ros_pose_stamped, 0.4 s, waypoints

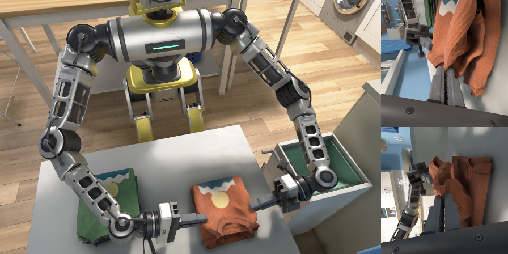R 538 4 776, 6 97 -24, 24 -24 -94, 4. L 538 157 776, 6 -97 -23, 24 24 -94, 3. Base. Camera 727 -79 1439, -60 15 -79, 24 97 1
right_pose: {position: {x: 0.5376, y: 0.0041, z: 0.7761}, orientation: {x: -0.782, y: -0.078, z: -0.098, w: 0.610}}
right_gripper: {position: 0.0041}
left_pose: {position: {x: 0.5381, y: 0.1568, z: 0.7755}, orientation: {x: 0.079, y: 0.781, z: -0.611, w: 0.099}}
left_gripper: {position: 0.0033}
base: {forward: 0.0000, left: 0.0000, turn_left: 0.000}

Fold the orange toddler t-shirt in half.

right_pose: {position: {x: 0.5457, y: 0.0038, z: 0.7632}, orientation: {x: -0.813, y: -0.042, z: -0.060, w: 0.578}}
right_gripper: {position: 0.0063}
left_pose: {position: {x: 0.5466, y: 0.1568, z: 0.7626}, orientation: {x: 0.045, y: 0.814, z: -0.575, w: 0.061}}
left_gripper: {position: 0.0000}
base: {forward: -0.0001, left: 0.0000, turn_left: 0.000}
